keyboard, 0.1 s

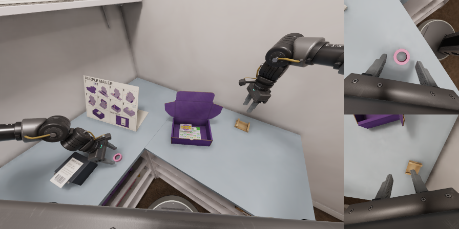R 403 425 439, 0 100 0, 8 0 100, 44. L -322 613 253, 34 94 7, 18 0 -98, 72. Base. Head 3 48. Camera 660, 0 74 67, 100 0 0

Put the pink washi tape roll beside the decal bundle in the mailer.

L> d1 f5
